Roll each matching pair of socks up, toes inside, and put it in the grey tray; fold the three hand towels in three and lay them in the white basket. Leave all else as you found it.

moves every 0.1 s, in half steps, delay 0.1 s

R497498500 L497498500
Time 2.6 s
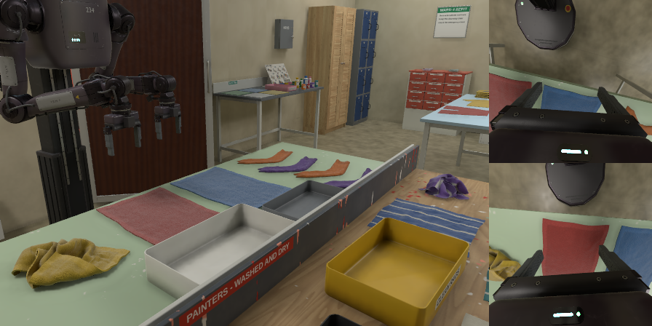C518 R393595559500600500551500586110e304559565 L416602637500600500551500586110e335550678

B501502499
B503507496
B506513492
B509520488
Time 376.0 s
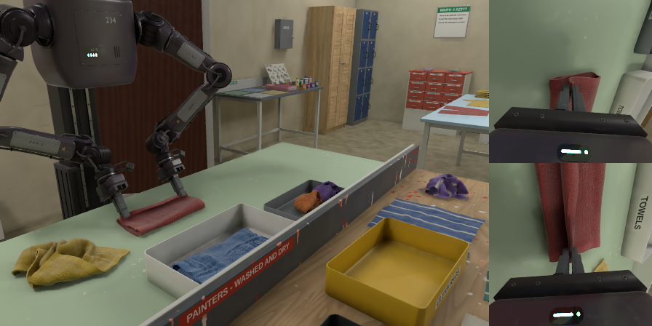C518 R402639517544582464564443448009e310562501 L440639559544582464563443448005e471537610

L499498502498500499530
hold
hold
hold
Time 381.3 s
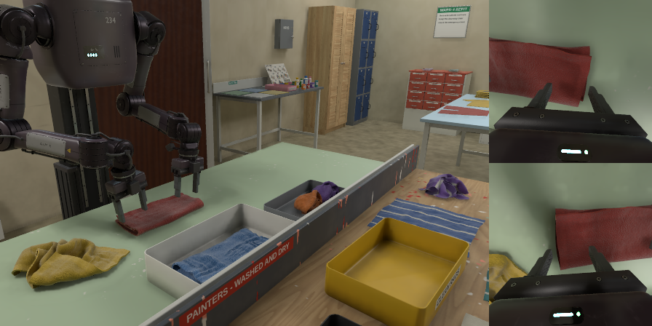C518 R409634513508599510563487577072e325569514 L445634553492599490563513577072e383565619

hold
hold
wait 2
L502498501
hold
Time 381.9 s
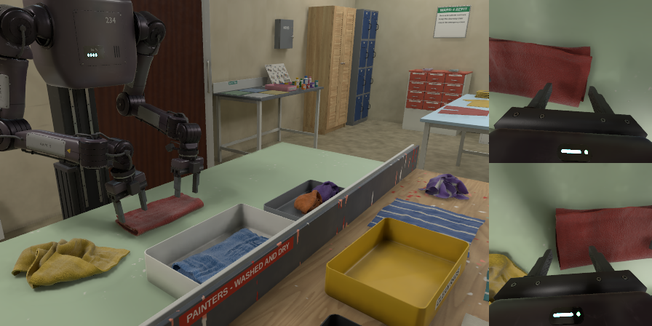C518 R409634513508599510563487577072e325569514 L445634553492599490563512577072e383565619

R500498500
L499500502
hold
R499500502
R500504503 L499502502
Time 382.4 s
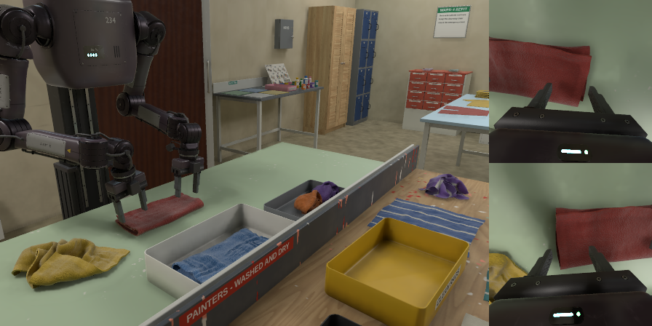C518 R409634513508599510563487577072e325569514 L445634553492599490563512577072e383565619

R498508503 L496508505
R495516504 L497518508
R495526504500500503500 L496526509
R496532502 L495530506
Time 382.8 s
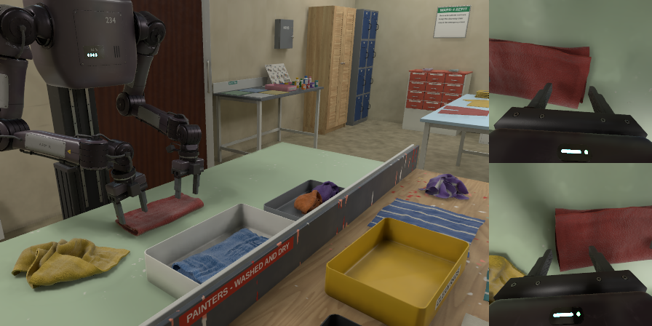C518 R409636513508599510563487577072e324568512 L445636554492599490563513577072e383565619

R498530503500500500500 L498530503
R498524503 L499526502503498500500
R499516502 L499518502
R499510502 L499508502500500500500
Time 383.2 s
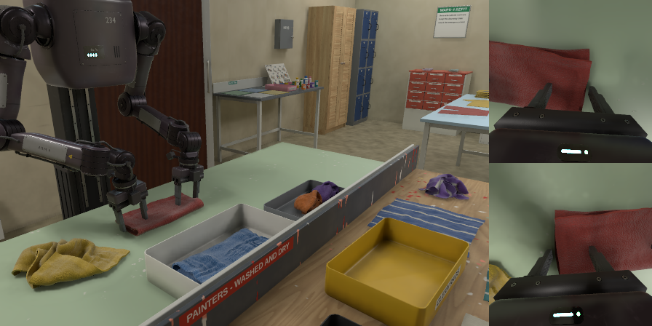C518 R409643513507599510563488577072e324567507 L444643555492599491563512577072e385565620

Re502498487 L499504502
hold
hold
R500504503500500500495 L497504500500500500495
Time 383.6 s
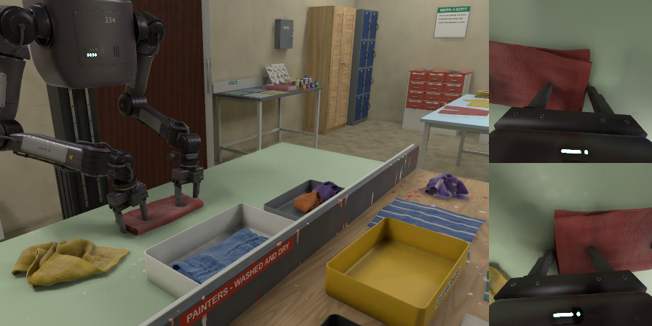C518 R409643514507599510563488577072e324567505 L444644555492599491563512577072e385565620

R502504504 L496504499
R503504507 L495504496
R504504508 L494504495
R504504505500500500495 L492504494
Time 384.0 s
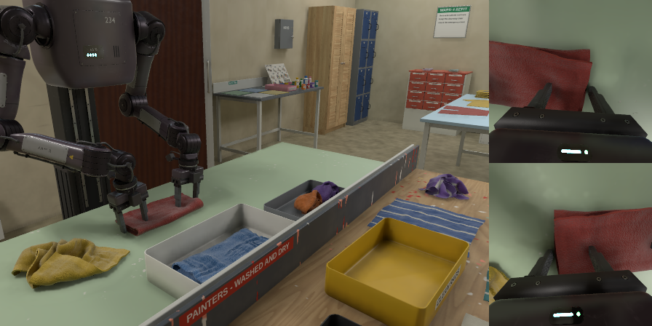C518 R409644514507599509563488577067e324567505 L444644555493599491562511577073e386565620

R504504508 L492504494500500500495
R501504506500500500495 L492504494
R503504507 L494502495500500500495
R501504506500500500495 L494502495
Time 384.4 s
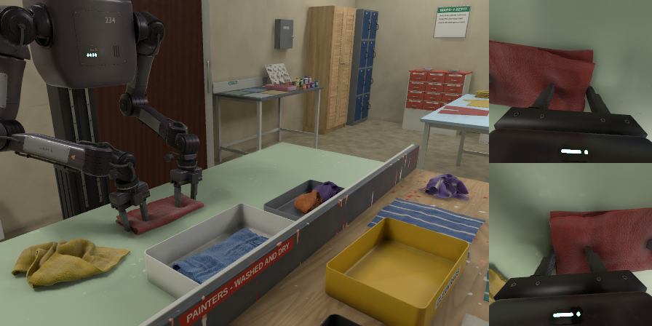C518 R410644515508599509563488577057e325567505 L443644553493599491562511577063e386565620

R503504507 L495504496500500500495
R501504506499500502495 L495504496
R501504506 L494504498500500500495
R501504506499500502495 L494504495
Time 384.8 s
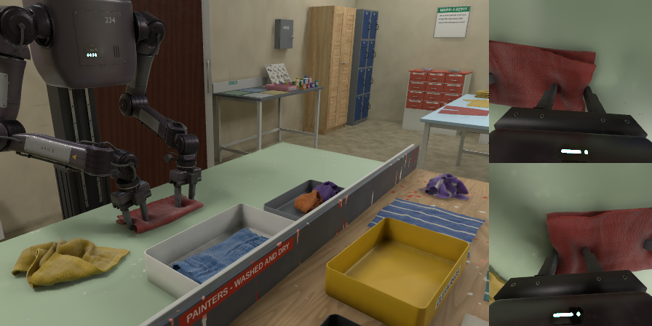C518 R411644516508599510563487577047e326567506 L442644552492599491562512577052e386565620

R501504506 L494504498500500500495
R501506506499500502495 L492504497
R501506508 L494504498503502500495
R500504507499500502495 L494504498
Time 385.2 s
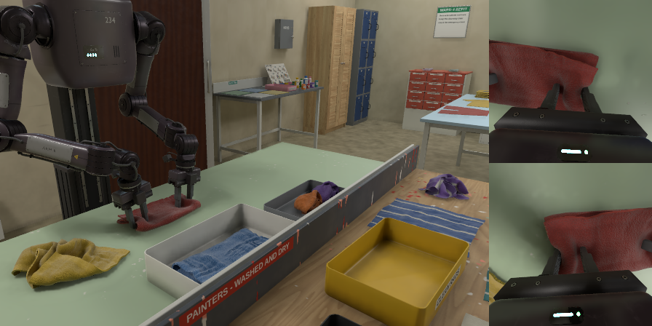C518 R412644517508599510563487577037e326568506 L442644551492599490562513577043e386565620

R500506507 L494506498501500498495
R501506506499500502495 L492506497
R500506507 L494506498502500501495
R499506504500500503495 L496506499502500501500
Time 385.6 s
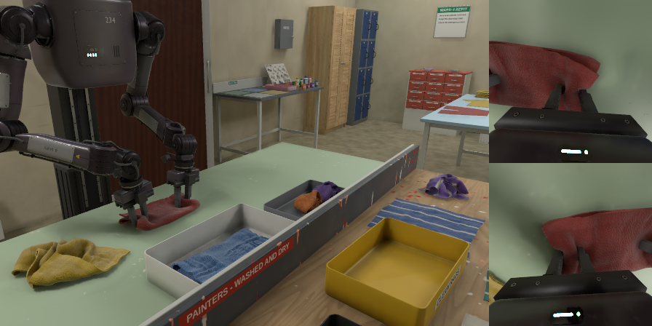C518 R413643518508599510563487577028e327568506 L441643550493599490563512577034e387565621

L498506503500500500495
R496508502499500502495
L498506503503500500495
R494508501499500502495
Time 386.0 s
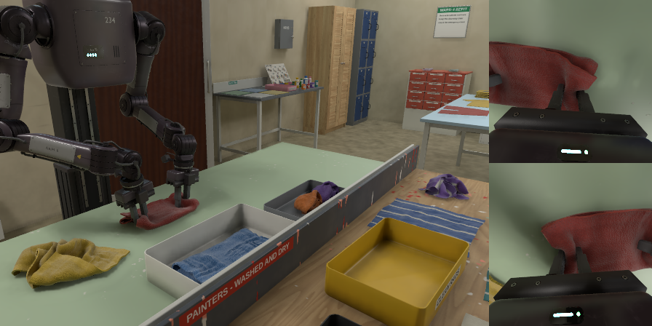C518 R413643518508599510563487577021e327568507 L440643550492599490563513577026e386565620

L499508504503500500495
R496508499499500502495
L501508506500500500495
hold
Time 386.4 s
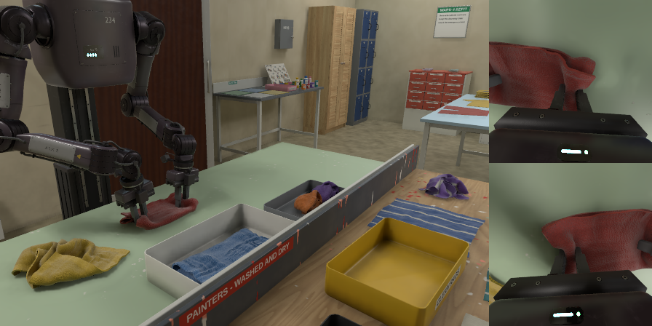C518 R413643518508599510563487577018e327568506 L440643550492599491563512577021e387566620

L500508507503498500500
R496508499498500503495
L501508506503500500495
R496508499499500502504
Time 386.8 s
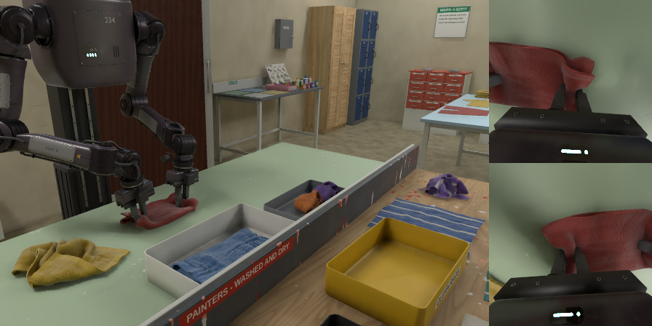C518 R413643518508599510563487577017e327568506 L440643550492599490563513577019e386565620

L500508507501498498504
R494508498499502502504
L500508507503500500504
R494508501498500503500
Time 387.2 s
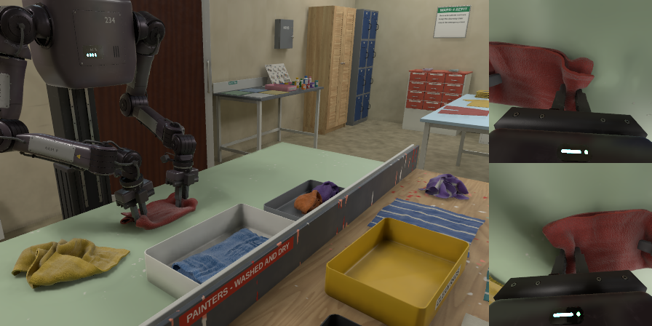C518 R413643518509599510563487577015e327568506 L440643549493599490563513577017e386565620

hold
hold
hold
Le518504513
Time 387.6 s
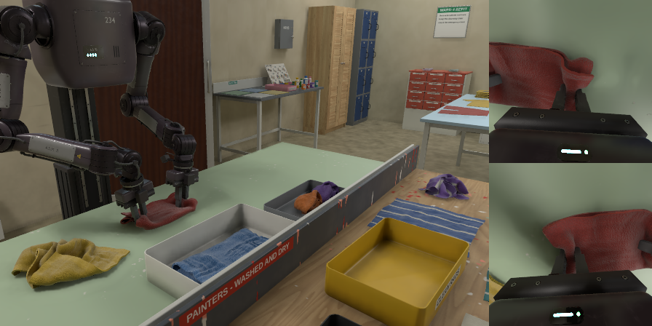C518 R413643518508599510563487577015e327568506 L440643549492599490563513577017e386565620

Le529506518
Le530506517
Le531504515
Le535504516
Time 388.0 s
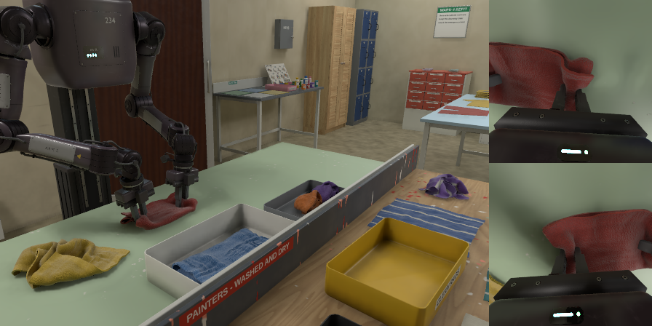C518 R413643518508599510563487577015e327568507 L440643549492599490563513577017e390566623

Le538504515
Le541504515
Le545504516
Le550502516
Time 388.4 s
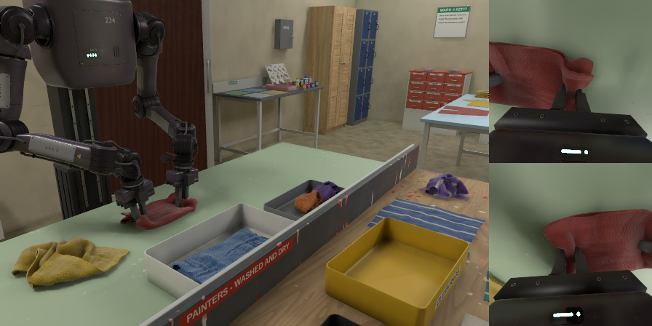C518 R413643518508599510563487577015e327568507 L440643549492599490563513577017e397567625

Le555500515
Le558498515
L501508508e561496515
Le565492515
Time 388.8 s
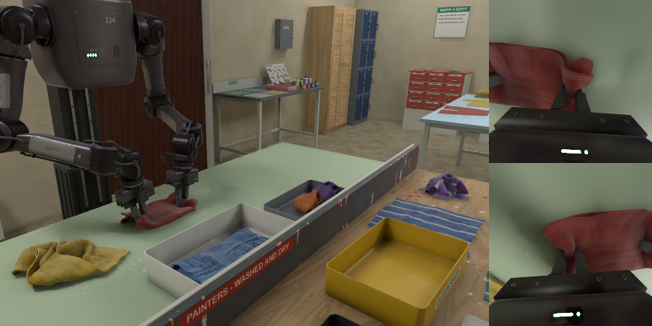C518 R413643518508599510563487577015e327568507 L440643549492599490563513577016e408567628

Le568488515
Le572486513
Le573484511
Le571480507
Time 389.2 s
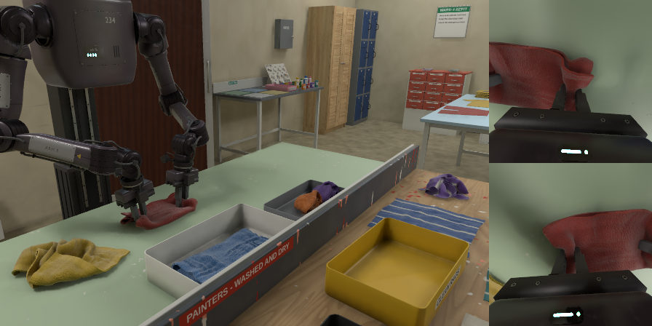C518 R413643518508599510563487577015e327568506 L440643549492599490563513577017e422565631

Le569476503
Le569474500
Le567472496
Le565470493
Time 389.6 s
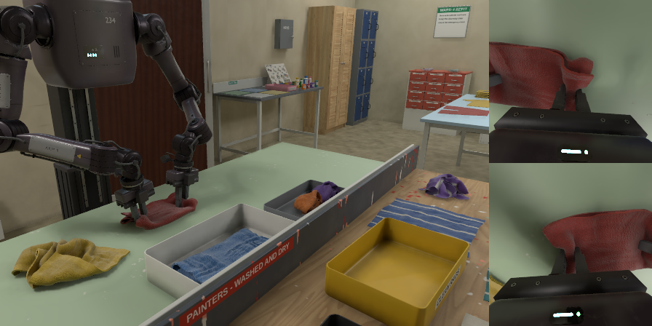C518 R413643518508599510563487577015e327568506 L440643549492599490563513577017e437560632

Le560470489
Le558470485
Le555468483
Re500500507 L501510508e543472484
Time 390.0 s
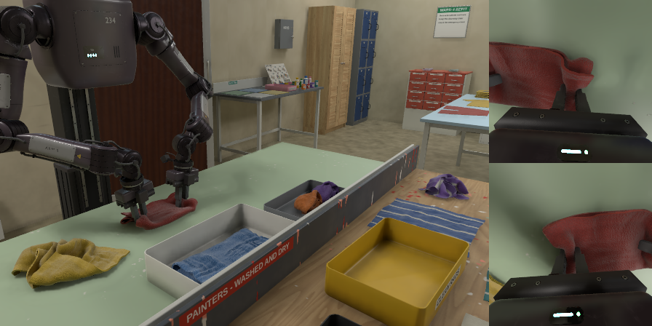C518 R413643518508599510563487577015e327568506 L440643549492599490563513577016e450553630

Re492504529 Le523486489
Re487504545 L502508511
Re488502548
Re490500545 L501510508
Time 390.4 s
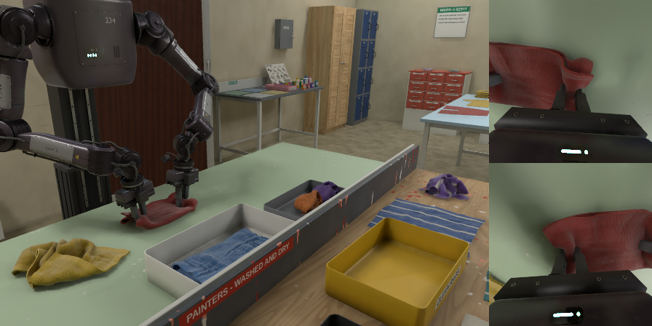C518 R413643518508599510563487577015e325569513 L440643549492599489563513577016e456549628

Re491500540
Re493500537
Re495498534
Re496498529 L501508508
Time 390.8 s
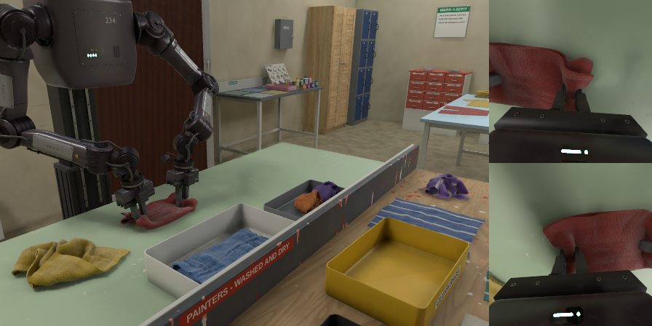C518 R413643518508599510563487577015e323569523 L440643549492599489563514577016e456550628

R496498499 L501498508
R497486498 L501486508502498497500
R502468494497500500504 L502468504501498496504
R508452489497502498500 L501450498501500496500
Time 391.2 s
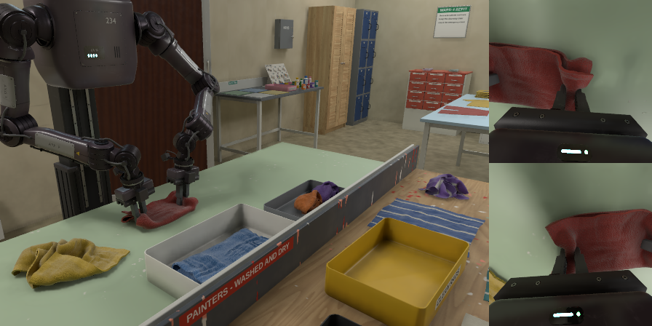C518 R413641518507599509563488577014e322568527 L441641550493599490562512577015e457549629

R514446481495502496500 L511444485499500494500e517486490
R521446471495500496500 L522446474498500496504e524484478
R527448463498500496504 L530450462498500496500e522490469
R529454460498500496500 L533454457498500496500
